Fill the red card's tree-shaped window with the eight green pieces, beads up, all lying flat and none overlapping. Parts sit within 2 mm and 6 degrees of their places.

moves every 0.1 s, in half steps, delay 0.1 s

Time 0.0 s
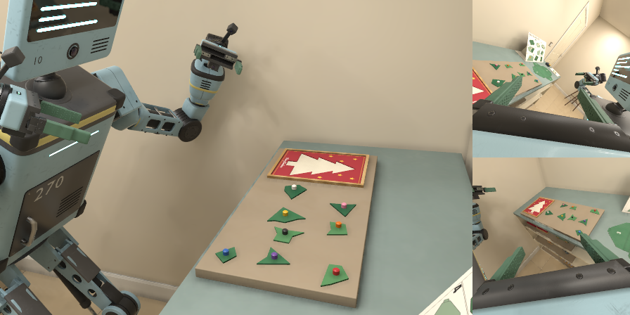C523 R429559433578549538541504409110e376587359 L488554545507509401410458490110e452618612

hold
B501498500
B505494500
B509489500
B514484500
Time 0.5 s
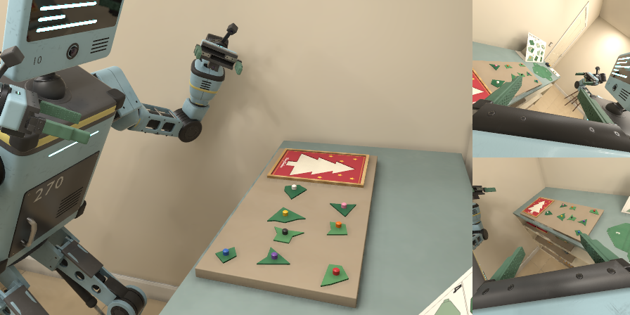C523 R429559430579549538541504409110e377587356 L488554542507509401410458490110e452618609

B519479500
B522474500
B525470500
B527468500
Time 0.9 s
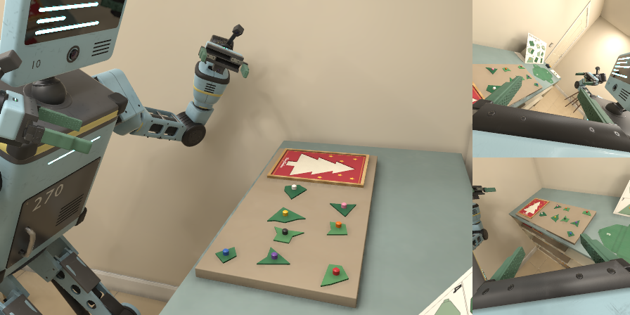C523 R434559417579549538541504409110e382587342 L493554528507509401410458490110e457618596

B529466500
B530465500
B530464500
B529465499
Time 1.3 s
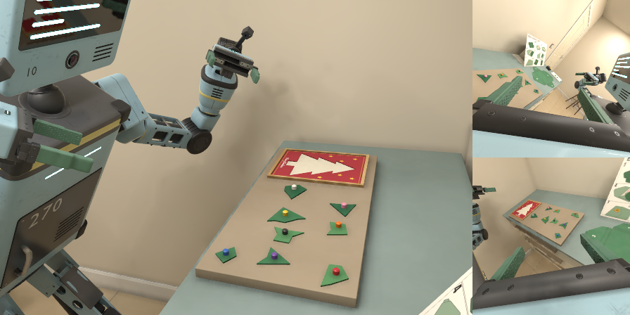C523 R440559400578549538541504409110e386587328 L499554511507509401410458490110e462618582

B528467499
B526469500
B524472500
B521476500
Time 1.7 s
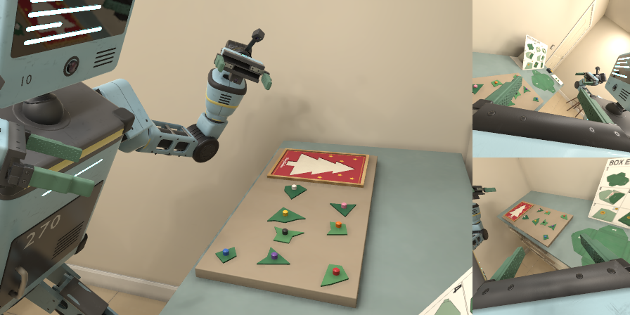C523 R445559381579549538541504409110e392587310 L505554493507509401410458490110e468618563

B517481500
B512485500
B507491500
B503496500
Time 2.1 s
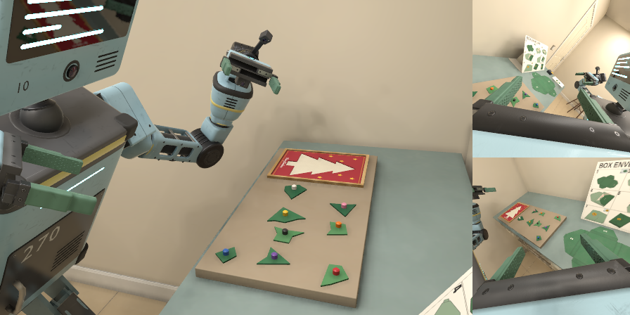C523 R449559371579549538541504409110e396587297 L508554482507509401410458490110e472618551

hold
hold
hold
hold
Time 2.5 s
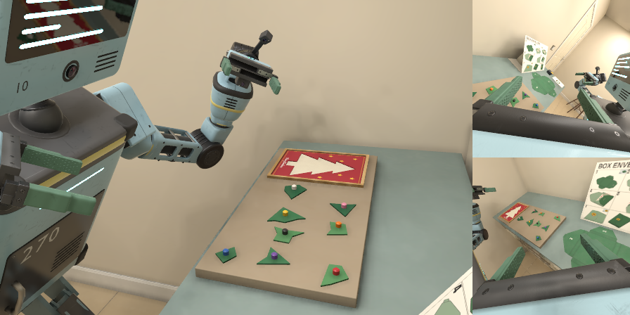C523 R449559371579549538541504409110e396587297 L508554483507509401410458490110e472618551

hold
hold
L501500497
L504502494500502500500
L508504493502504499500
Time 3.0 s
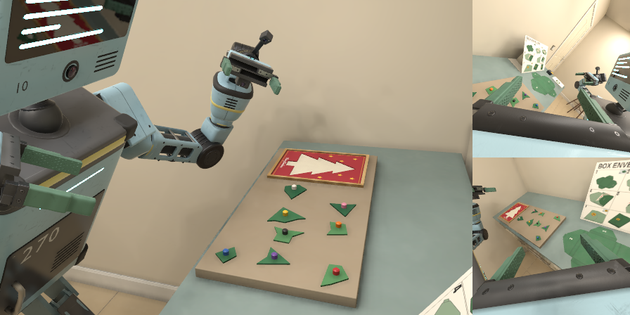C523 R449559371579549538541504409110e396587297 L508554482507509401410458490110e472618550

L511506489501506497500
L511506485501508497500
L513508482502508499500
L516508479503510497500
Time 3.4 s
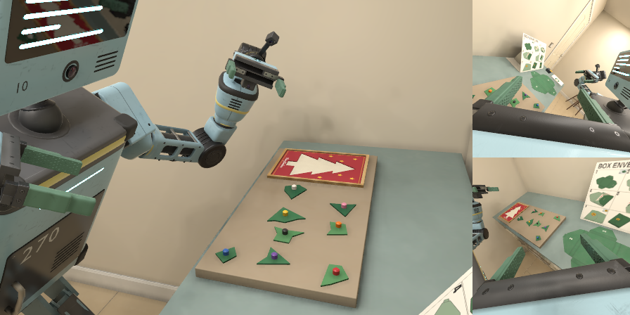C523 R449559371579549538541504409110e396587297 L511556479501510401409459495110e474617549

L517510478503510497500
L520512475503512497500
L521514471503512497500e519488488
L522516468503512497500e517486489
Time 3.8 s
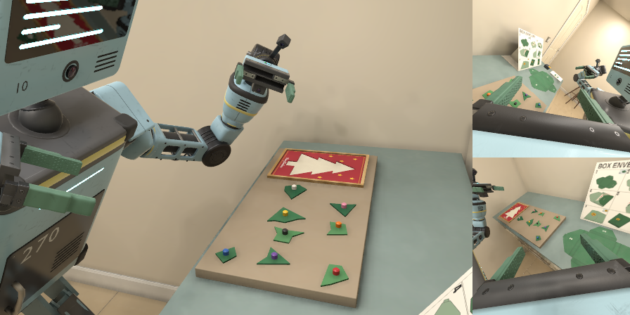C523 R449559371579549538541504409110e396587297 L515558474493512401408461502110e478615547

L522518468503512497500e517484489
L523522465504514494500e520482486
L525524465506514493500e522480485
L527524464504514494500e522478485
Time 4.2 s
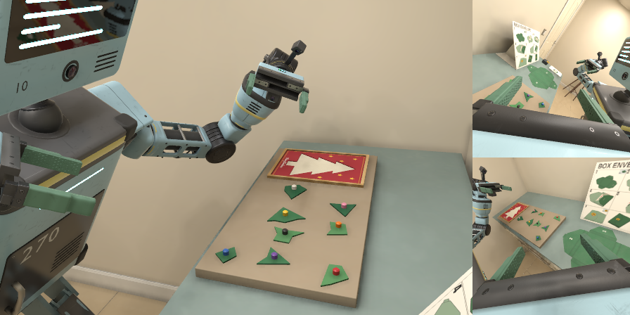C523 R449559371579549538541504409110e396587297 L520562467483516403407465510110e482611544

L527528464504512494500e520478486
L525532465506512493500e518476487
L525532465508512493500e518474487
L528534468508510493500e520472486
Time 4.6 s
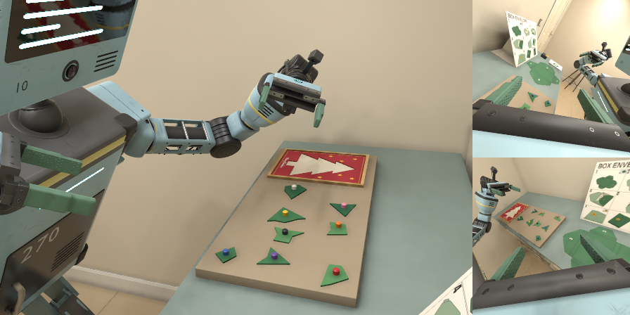C523 R449559371579549538541504409110e396587297 L526569458473521406407469519110e488605540

L530536471508510493500e518470487
L529538474508510493500e517468487
L528538478508508493500e515470488
L528540485509506490500e512470491
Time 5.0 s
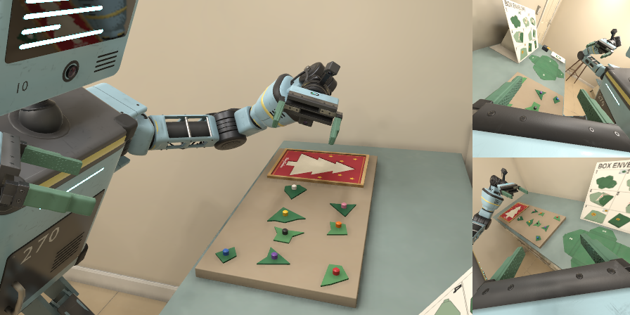C523 R449559371579549538541504409110e396587297 L532578452467528410407472525110e492598536

L531540490509506490500e510468492
L531538497509504490500e512468491
L532538500511504489500e509468490
L533536507510502488500e508468493
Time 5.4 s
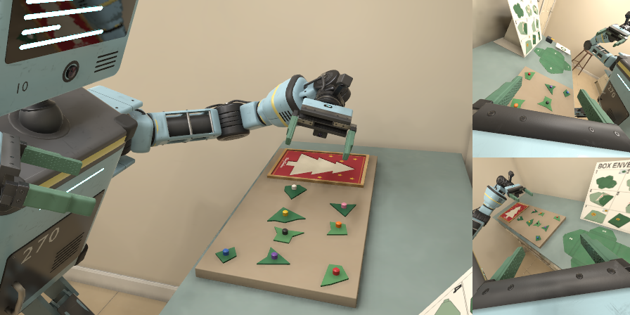C523 R449559371579549538541504409110e396587297 L539587451466537414406478527110e494591534

L532532511508502488500e508468493
L532532518509500490500e505468496
L532528522510500488500e503470497
L532524526510500488500e501468497
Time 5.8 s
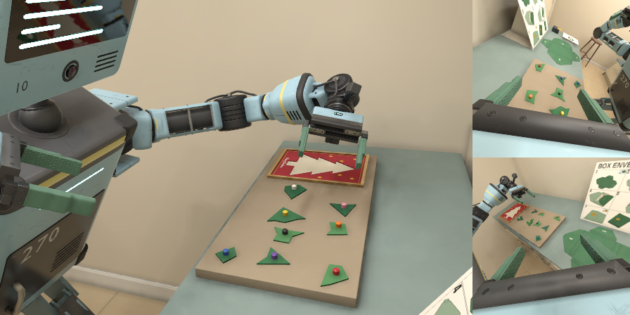C523 R449559371579549538541504409110e396587297 L546593454468544416405483527110e495586533

L530522529508500488500e499474498
L529518532508498488500e498476501
L528518534509498490500e501476497
L526512535509498490500e501474497
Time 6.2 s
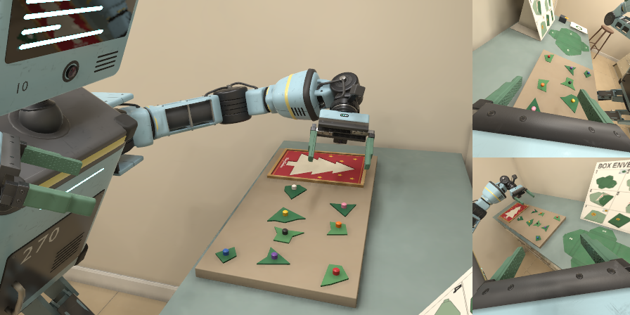C523 R449559371579549538541504409110e396587297 L553598462474553420404491525110e496579532

L521510533509498490500e500480500
L518508531507498491500e499482503
L518506531505498492500e497482503
L518504530505498492500e499486503
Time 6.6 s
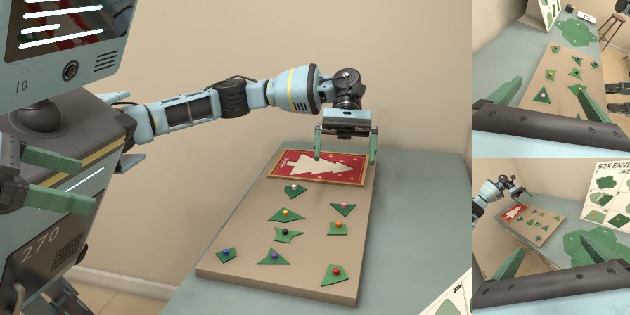C523 R449559371579549538541504409110e396587297 L557600469479559422403496524110e495575533

L514502525506498493500e497490499
L510502520504500494500e501490497
L508500516502500495500e498492501
L506500510e496496501
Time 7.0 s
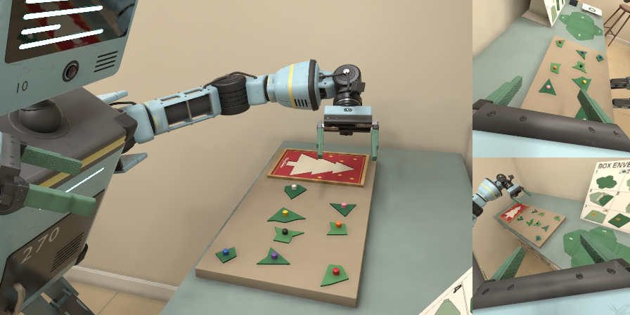C523 R449559371579549538541504409110e396587297 L560600473482562424403499523110e495573533

L502502506502500499500e501496497
hold
L500500500
hold
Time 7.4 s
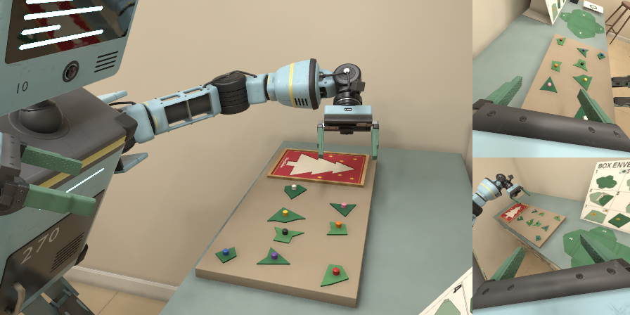C523 R449559371579549538541504409110e396587297 L560600474482563424403500523110e495572532

hold
L498516494506494498460
L496534489512486498460
L492550484516482498460
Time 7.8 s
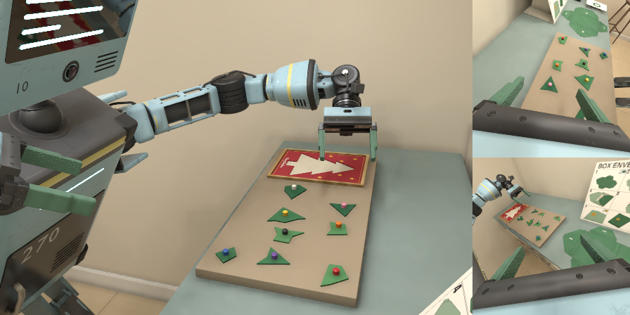C523 R449559371579549538541504409110e396587297 L560604473486566427402500518089e493572535

L490560480518480497460
L492554479516482498460
L495538482512486498468
L498522490
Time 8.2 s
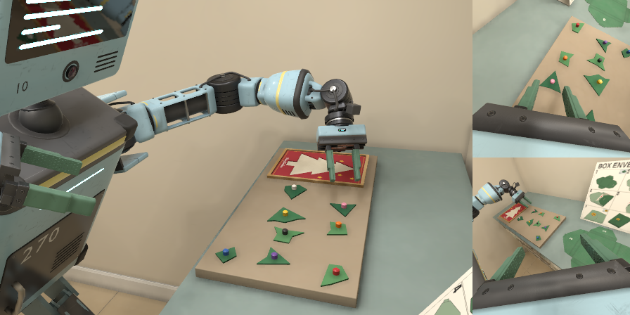C523 R449559371579549538541504409110e396587297 L558615469497575434400500505032e491573540

L500508496
hold
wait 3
L500502500
hold
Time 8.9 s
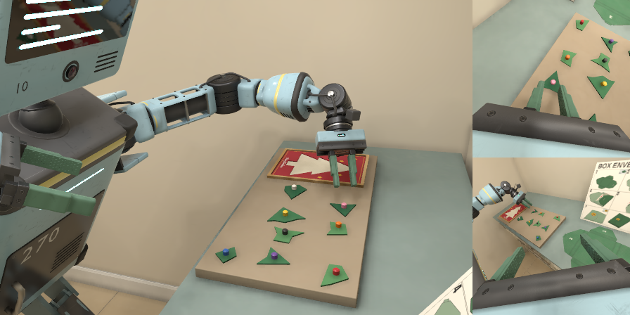C523 R449559371579549538541504409110e396587297 L558616468497575434400500505028e491574540

hold
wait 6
L499498503501500502500
L499496503
L498498501
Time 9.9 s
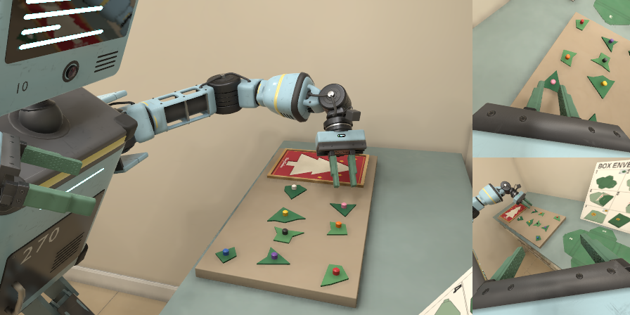C523 R449559371579549538541504409110e396587297 L558616469497575434400500505028e491574540

L499502498
hold
hold
hold
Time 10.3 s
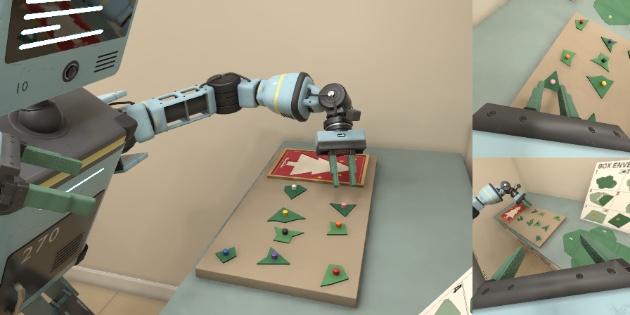C523 R449559371579549538541504409110e396587297 L558616469497575434400500505028e491574540

hold
hold
hold
hold
hold
hold
hold
hold
L501498502
L500500500
hold
L499502498
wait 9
L501498502
hold
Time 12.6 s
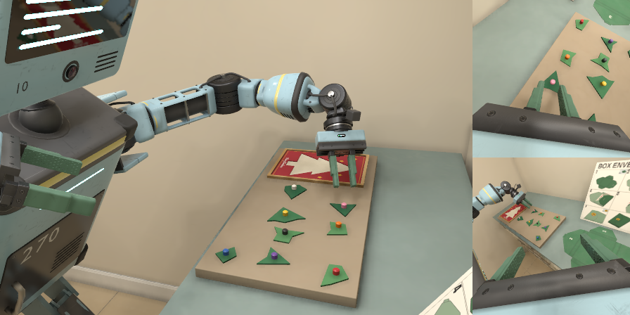C523 R449559371579549538541504409110e396587297 L558616468497575434400500505028e491574540

hold
L499502498
L499502498502500499500
hold
hold
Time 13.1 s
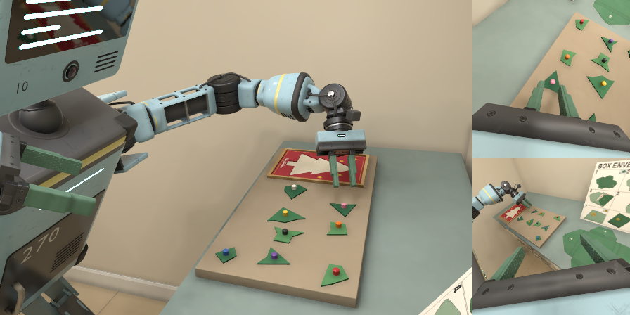C523 R449559371579549538541504409110e396587297 L558616468497576435400500505028e491574540

hold
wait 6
L496516489
L491532476
L492538469
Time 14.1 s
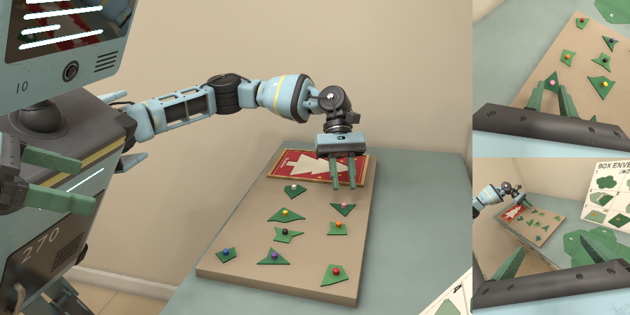C523 R449559371579549538541504409110e396587297 L557620466497576435400500505028e491575539

L495534470e505504492
L497526480e505500492
L498512490
L500504496
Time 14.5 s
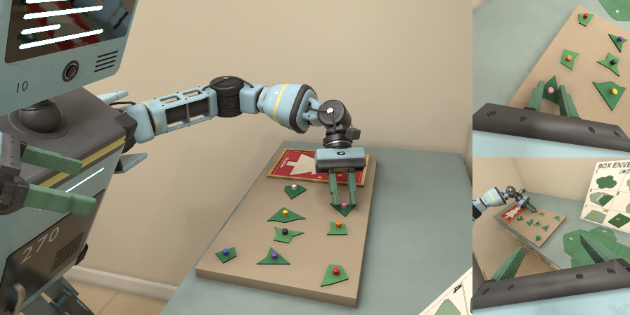C523 R449559371579549538541504409110e396587297 L556625461497576435400500505028e492575538

hold
L500500500
L500500500500500500472
hold
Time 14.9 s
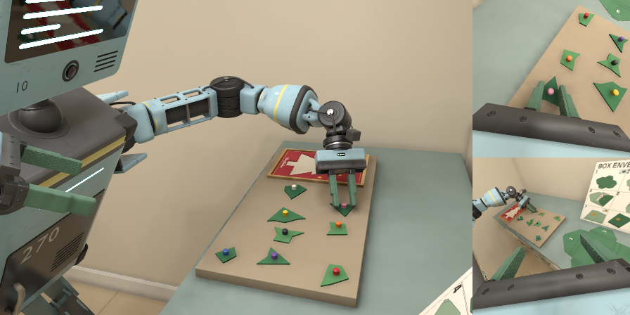C523 R449559371579549538541504409110e396587297 L556625461497576435400500505022e493576537

hold
hold
hold
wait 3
L500482504500496500500
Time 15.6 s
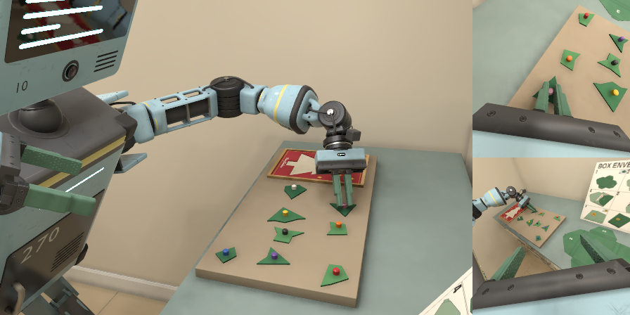C523 R449559371579549538541504409110e396587297 L556625461497576435400500505011e493576537

L500466511500488500500
L499470520500478500500
L497484527500468500500
L498490529498462501500
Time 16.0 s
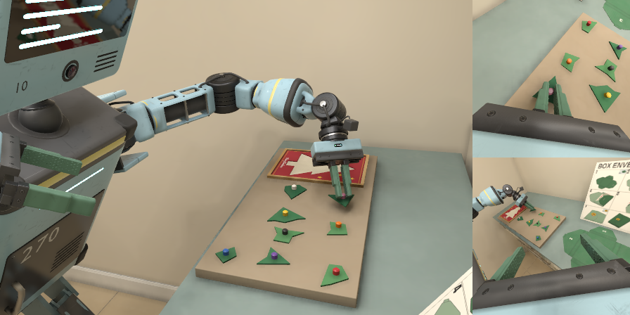C523 R449559371579549538541504409110e396587297 L556620464505576435400500493011e490574541

L500492528497462499500
L501494530500464500500
L499494530500464500500
L499494530500462500500
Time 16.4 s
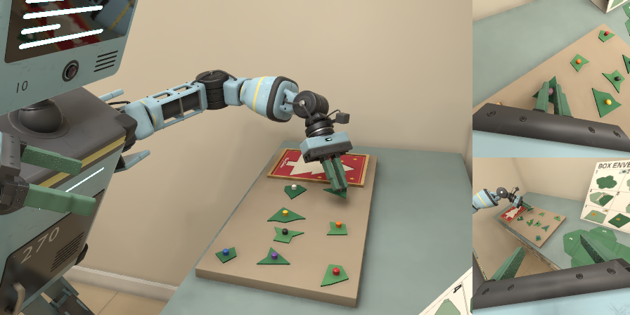C523 R449559371579549538541504409110e396587297 L556618471525576440408500461011e481573552

L499494530500462500500
L499496530500462500500
L499498530500462500500
L499498530501462502500
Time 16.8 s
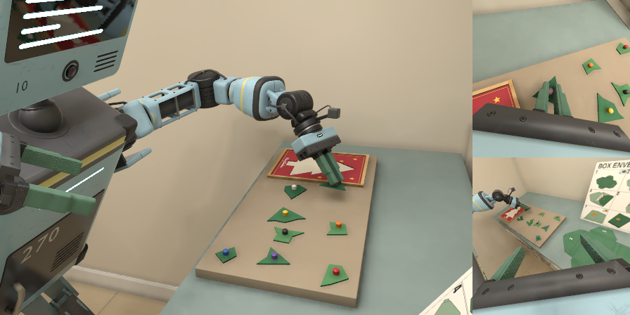C523 R449559371579549538541504409110e396587297 L555617477540575448420501439011e476574556

L499498530501462502500
L499498530500462500500
L499498530500462500500
L498496533500462500500
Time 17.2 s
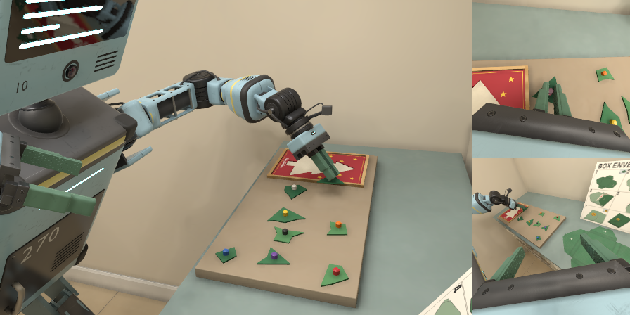C523 R449559371579549538541504409110e396587297 L555617484553576462441501419011e473575560

L497496531500462500500
L497498531500462500500
L499500530500462500500
L497500531500462500500
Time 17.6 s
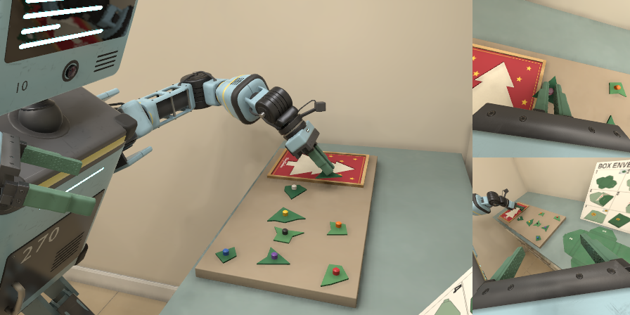C523 R449559371579549538541504409110e396587297 L554616491562576478466501406011e471576561

L497498531500462500500
L497498531500462500500
L497500531500464500500
L497500531500462500500
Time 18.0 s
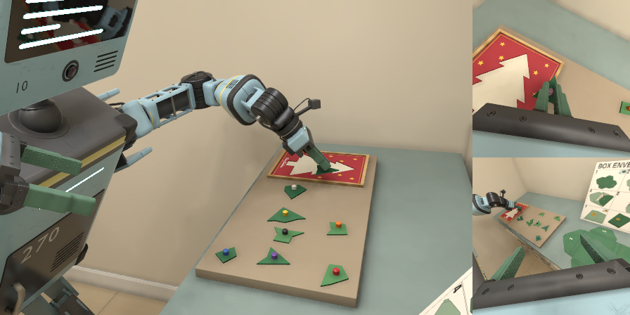C523 R449559371579549538541504409110e396587297 L554616498566575497494501400011e471576561

L497500531500462500500
L496500529501462502500e511484489
L495500532500462500500
L495498532500462500500
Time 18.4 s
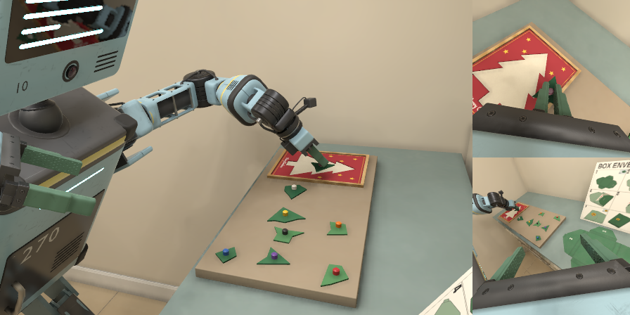C523 R449559371579549538541504409110e396587297 L553615505564576516523500403011e473574559

L495500532500464500500
L496500529500464500500
L496500529500462500500
L494500530501462502500
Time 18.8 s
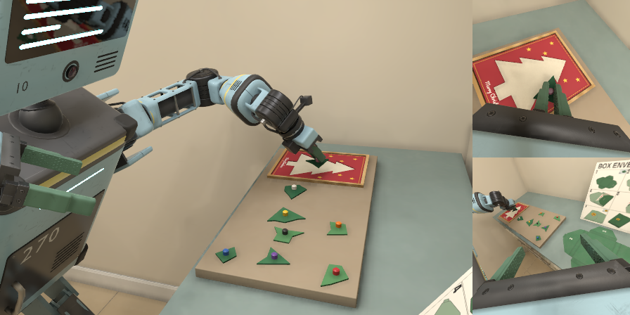C523 R449559371579549538541504409110e396587297 L552615511557575533549500413011e476572557

L495500532501462502500
L494500530500462500500
L494500530500462500500
L494502530500464500500e510488488
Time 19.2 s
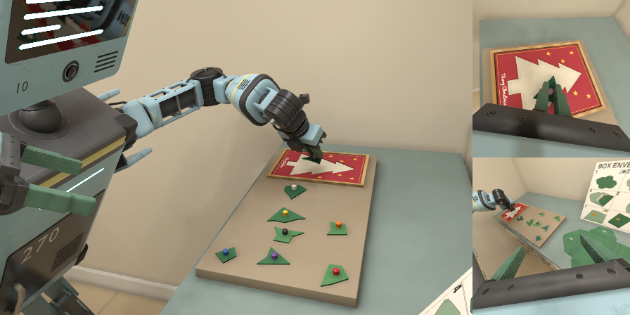C523 R449559371579549538541504409110e396587297 L551615518545576548572500431011e479571554

L494502530500464500500
L494500530500462500500
L494502530500462500500
L494502530500462500500e511490485
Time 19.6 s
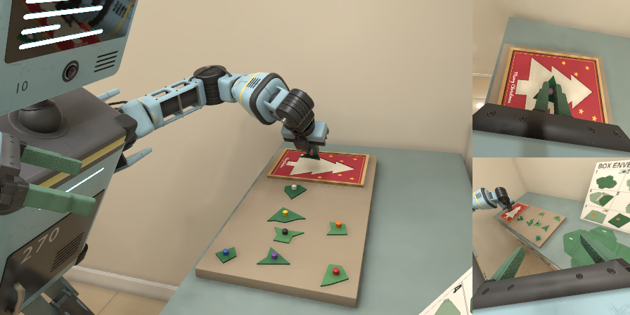C523 R449559371579549538541504409110e396587297 L550616525529576558589500454011e482570551

L494502530500462500500
L494500530500464500500
L494502528500464500500
L494504528500462500500
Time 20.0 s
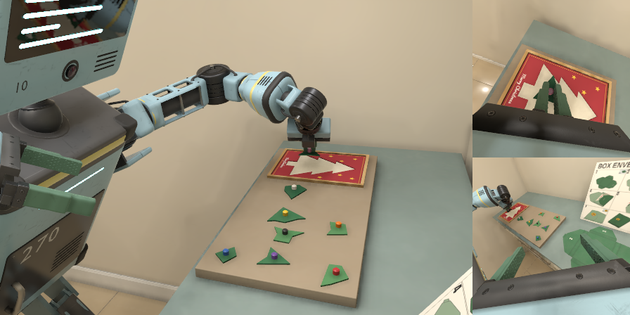C523 R449559371579549538541504409110e396587297 L548616532510576565599500485011e485569547

L494504530500462500500
L494504528500464500500
L496506527500464500500
L496510523500470500500
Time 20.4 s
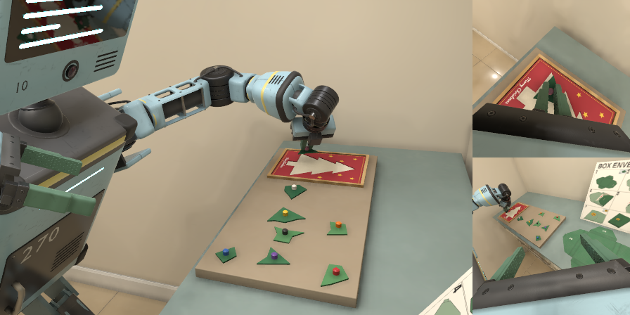C523 R449559371579549538541504409110e396587297 L547617538493576565599500510011e486569545

L496512517500478500500
L497514510500488500500
L499516503
L500514500
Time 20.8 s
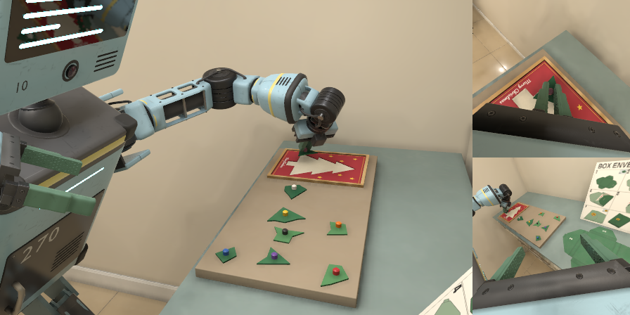C523 R449559371579549538541504409110e396587297 L546620541484576563597501524011e488571543

L502508499
hold
hold
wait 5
L500502500500510500500
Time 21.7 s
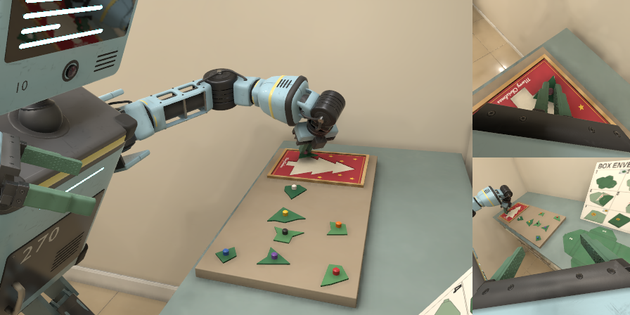C523 R449559371579549538541504409110e396587297 L547621541484576563597501524011e488571543

L500504500500520500500
L500508500500516500500
L500510500
L503510501
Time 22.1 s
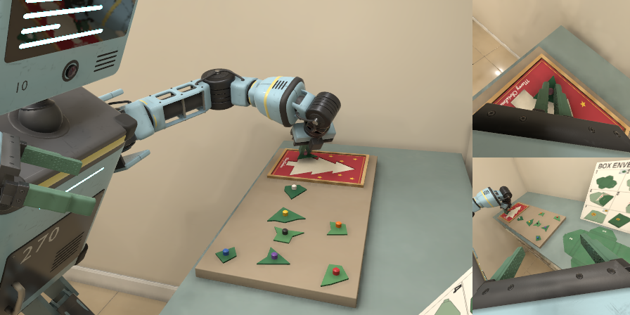C523 R448559371579549538541504409110e396587297 L547623541490576565599501514011e487572545

L502506499
L500504500
L498504501
L500504504
